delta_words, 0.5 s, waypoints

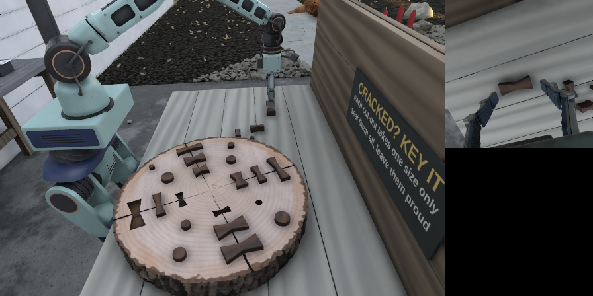R 148 513 1008, -1 100 -1, -11 -1 -99, 106. Base. Camera 574, -5 59 80, 100 8 0

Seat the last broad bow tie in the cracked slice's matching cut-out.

R right 3 down 8 away 7 tipright 1 B500500500
